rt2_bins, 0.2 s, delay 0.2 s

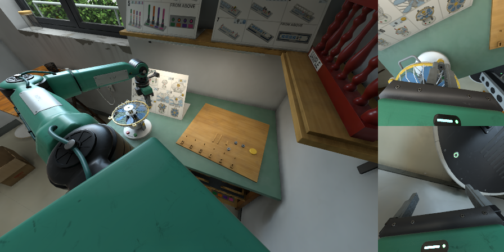R -82 -305 435, 0 1 -100, 64 77 1, 110. L 368 669 969, 0 0 -100, -13 -99 0, 15. Base. Head 46 49. Camera 104 58 1472, 46 47 -75, 72 -70 0

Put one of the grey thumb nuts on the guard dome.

0 128 128 128 128 128 128 0 128 129 127 128 128 128 255 128 128 128 128 128
